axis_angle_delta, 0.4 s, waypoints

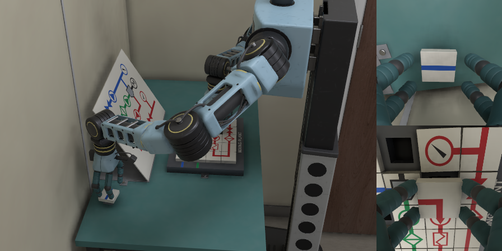R 242 -75 850, 0 -1 -100, -99 -13 0, 43, tips 18 -29 130, 19 30 131, -19 30 131, -19 -29 131. L 492 320 845, 0 0 -100, 3 100 0, 54, tips 19 35 131, 19 -35 131, -19 -35 131, -19 35 131. Base. Camera 21 1350 1808, 18 -81 -56, -98 -21 -1

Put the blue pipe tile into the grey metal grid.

right position: 0.0 0.0 -0.5; rotation: 0.18 0.31 0.93 0.4; gripper: 2.8; thumb: 0.0 1.5 -0.4; index: 0.0 -2.5 -0.8; middle: 0.0 -2.5 -0.8; ring: 0.0 2.4 -0.8
left position: 0.0 0.0 0.0; gripper: 5.3; index: 0.0 0.0 0.0; middle: 0.0 0.0 0.0; ring: 0.0 -0.1 0.0
base: 0.0 0.0 0.0
